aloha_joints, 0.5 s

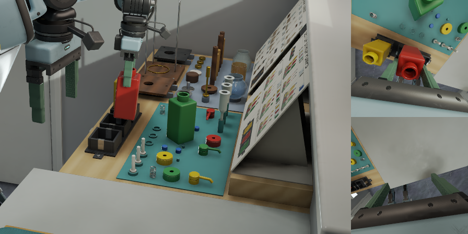R joints 139 53 -86 109 -70 106 -121, 443 -263 308, 0 0 -100, 0 -100 0, 110. L joints 131 59 -98 127 102 -86 83, 389 232 169, -5 -7 -100, 26 -96 6, 57. Torso joints 407. Base. Camera 887 -1062 717, -24 87 -43, 95 30 6
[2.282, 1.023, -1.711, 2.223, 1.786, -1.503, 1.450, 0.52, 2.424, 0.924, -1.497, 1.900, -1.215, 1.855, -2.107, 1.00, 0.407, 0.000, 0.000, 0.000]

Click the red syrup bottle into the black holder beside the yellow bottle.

[2.266, 1.116, -1.721, 2.314, 1.786, -1.489, 1.287, 0.43, 2.426, 0.924, -1.496, 1.899, -1.214, 1.857, -2.106, 1.00, 0.406, 0.000, 0.000, 0.000]
